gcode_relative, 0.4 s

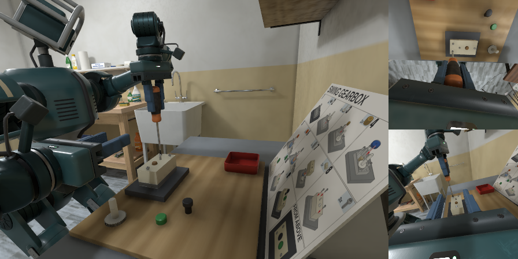R 410 -261 1050, 17 98 0, 98 -17 -1, 46. L 421 -55 1080, 1 -1 -100, -35 -93 1, 29. Base. Camera 641 -580 1159, -20 94 -26, 98 20 -6

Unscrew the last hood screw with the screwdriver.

T2 G91 G1 X-0.2 Y2.9 Z-0.9 A0.1 B0.3 C48.4 S0.8
